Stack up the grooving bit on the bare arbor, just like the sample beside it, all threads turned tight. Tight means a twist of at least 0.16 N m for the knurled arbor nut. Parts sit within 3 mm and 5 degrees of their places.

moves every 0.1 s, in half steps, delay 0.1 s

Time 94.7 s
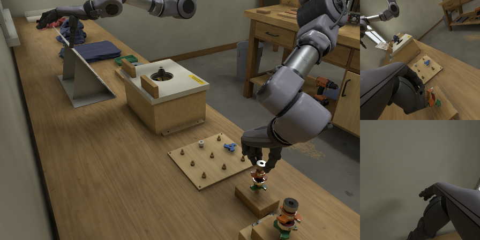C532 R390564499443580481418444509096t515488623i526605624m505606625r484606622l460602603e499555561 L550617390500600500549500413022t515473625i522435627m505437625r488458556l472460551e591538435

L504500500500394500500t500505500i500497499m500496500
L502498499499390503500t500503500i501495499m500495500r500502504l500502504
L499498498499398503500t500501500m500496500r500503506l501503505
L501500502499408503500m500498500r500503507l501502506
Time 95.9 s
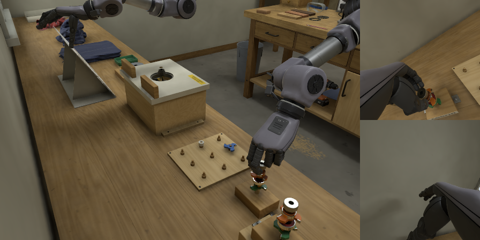C532 R390564499444580481418444509096t515488623i526605624m505606625r484606622l460602603e499555561 L550617390500600501562499578029t515475625i522432625m505431625r489460566l473462559e623542459

L500500500497390499500
L499498498497386499500
L499498498499386498500
L498500501499388498500
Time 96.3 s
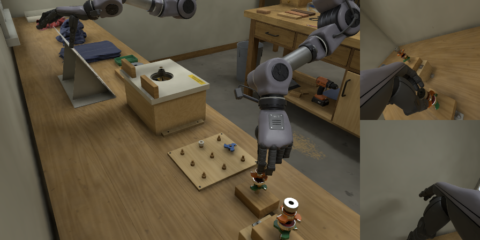C532 R390564499443580481418444509096t515488623i526605624m505606625r484606622l460602603e499555561 L550617390499600501486499599029t515475625i522432625m505431625r489460566l473462559e606554468

L500500500499388498500
L500500500501388497500
L500498500501386497500
L498498501501386497500
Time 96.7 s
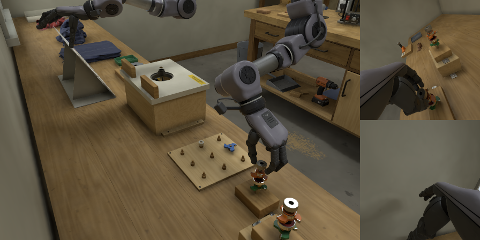C532 R390564499443580481418444509096t515488623i526605624m505606625r484606622l460602603e499555561 L550618390498600500417498556029t515475625i522432625m505431625r489460566l473462559e583557463

L498498501501414497500
L500496500501458497500
hold
hold
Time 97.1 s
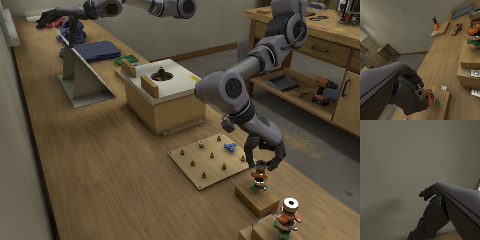C532 R390564499443580481418444509096t515488623i526605624m505606625r484606622l460602603e499555561 L550617390499600500400499510029t515475625i522432625m505431625r489460566l473462559e574555457

hold
L500500500500502500500t500495500i500503500m500504500
L500502500500506500500t500494500i500505500m500505500
L500502500500508500500t500494500m500505500
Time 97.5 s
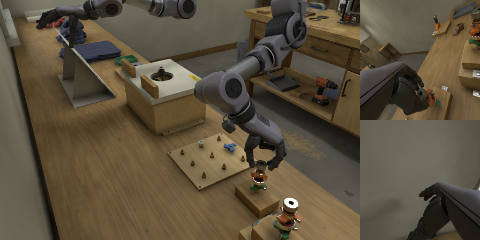C532 R390564499443580481418444509096t515488623i526605624m505606625r484606622l460602603e499555561 L550617390500600500401500511025t515473625i522433625m505433625r489460566l473462559e574555457

L500500500500508500500t500500499i500505500m500505500
L501500502500508500500i500503500m500501500
L500500500500514500500t501492498i500502499m500503499
L500500500500548500500t501485497i500503499m500504498r500500497l500500498
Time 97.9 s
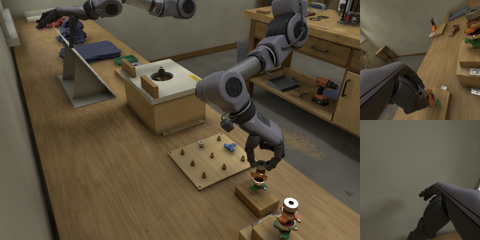C532 R390564499443580481418444509096t515488623i526605624m505606625r484606622l460602603e499555561 L550617390500600500402500518021t515473624i522437626m505436626r489460566l473462559e575555458

L500500500500586500500t501481495i500506498m500506497
L503500501500606500500t501484496m500507497r500500497l500500497
L502500499500610500500r500500497
L502500499500612500500r500500497l500500498
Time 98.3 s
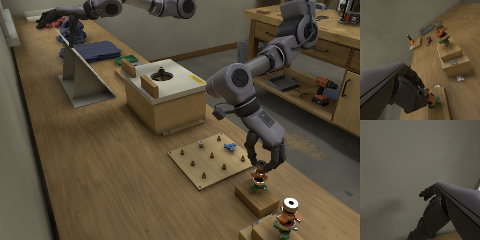C532 R390564499444580481418444509096t515488623i526605624m505606625r484606622l460602603e499555561 L550617390500600501431499572019t515470624i522436625m505436625r489460563l473462557e593558467

L504500498498614501500l500500498
L504500498498612501500r500499497l500500498
L504500498498612501500
L504500498501610502500t500484495r500499497l500499498
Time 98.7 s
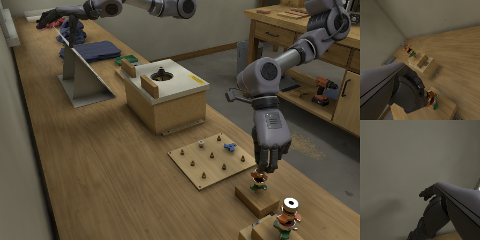C532 R390564499444580481418444509096t515488623i526605624m505606625r484606622l460602603e499555561 L550617390501600500507500600019t516470625i522437625m505437625r488459559l473462554e615550466

L504500498501610502500
L503498496501600502500
L503498496501586502500r500499499l500499498
L502500495501578502500
